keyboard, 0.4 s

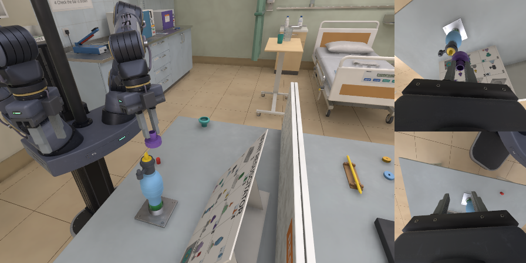R -366 300 452, 0 100 0, 4 0 100, 53. L -140 325 523, 14 98 -15, 74 0 67, 21. Base. Camera 625, -2 53 85, 100 3 0

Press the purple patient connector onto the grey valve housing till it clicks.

L> a19 f9 s19 e1 x21
